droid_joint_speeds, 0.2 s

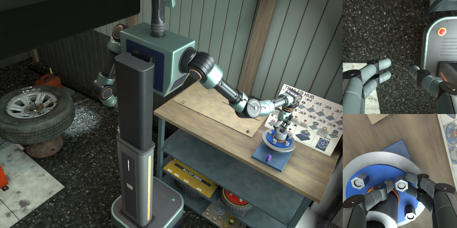R joints 27 41 57 36 -91 1, 496 -574 976, 0 0 -100, 93 -37 -1, 17, tips 0 -17 145, 12 17 147, -12 17 146. L joints -32 8 73 0 -41 90, 105 329 659, -2 12 -99, -8 -99 -12, 30, tips 0 24 145, 12 -23 147, -12 -23 147. Torso joints 886. Base. Camera -906 -781 2028, 64 45 -62, 61 -79 6

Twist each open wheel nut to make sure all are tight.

[-0.01, 0.00, 0.01, 0.01, 0.00, 0.00, 0.90, 0.000, 0.018, 0.000, 0.000, 0.015, -0.004, 0.000, -0.016, 0.000, 0.00, 0.00, 0.00, 0.00, 0.00, 0.00, 0.76, 0.000, 0.000, 0.000, 0.000, 0.000, 0.000, 0.000, 0.000, 0.000, 0.000, 0.000, 0.000, 0.00]
